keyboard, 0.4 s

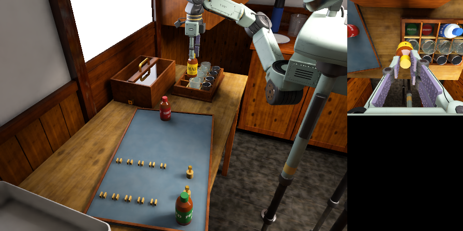R 84 437 1060, 0 100 -1, 35 1 94, 20. Base. Camera 665, 0 59 80, 100 1 0

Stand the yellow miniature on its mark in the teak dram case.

> d10 r17 w89 x6
